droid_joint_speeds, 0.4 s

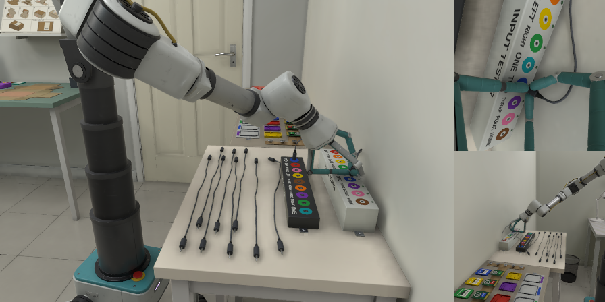R joints 57 27 -96 79 19 -38 85, 741 -42 63, 63 22 -74, 77 -5 64, 7, tips 0 -8 165, 9 3 167, -11 6 167. Torso joints 513. Base. Camera 611 -817 426, -24 90 -38, 97 25 0

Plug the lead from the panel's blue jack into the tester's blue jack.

[0.42, -0.12, -0.26, -0.10, 1.28, -0.10, -0.74, 1.00, 0.000, 0.010, -0.009, 0.006, -0.011, 0.001, -0.008, -0.003, 0.006, 0.000, 0.000, 0.000, 0.000]
